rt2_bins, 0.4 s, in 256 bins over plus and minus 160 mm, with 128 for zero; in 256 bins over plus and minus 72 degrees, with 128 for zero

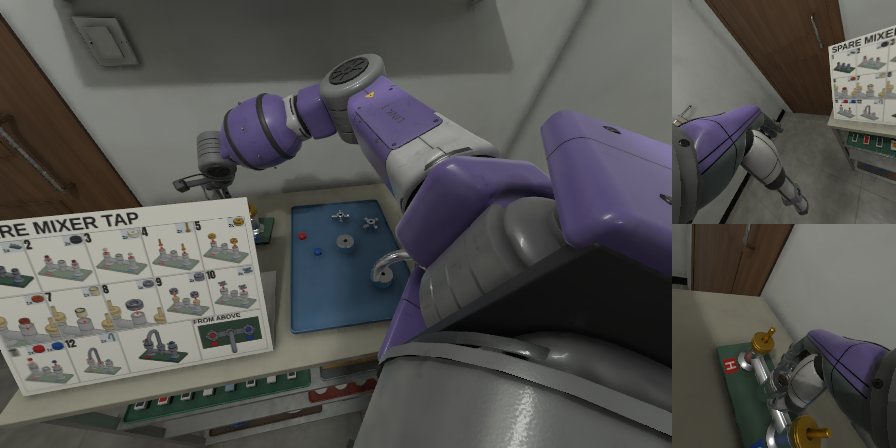R 639 -329 91, 0 -1 -100, 95 -30 0, 38, tips 16 20 124, 24 73 126, 6 73 126, -10 40 66. L 401 290 319, 0 0 -100, -100 0 0, 96, tips 15 12 123, 21 -106 124, 4 -106 125, -13 -107 122. Base. Head -60 43. Camera 124 -72 483, 37 -63 -68, -86 -51 0

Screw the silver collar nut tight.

0 128 128 128 129 129 79 201 130 142 124 127 123 126 128 123 125 128 128 126 128 128 128 128 128 128 0 128 128 128 128 128 128 128 128 128 128 128 128 128 128 128 128 128
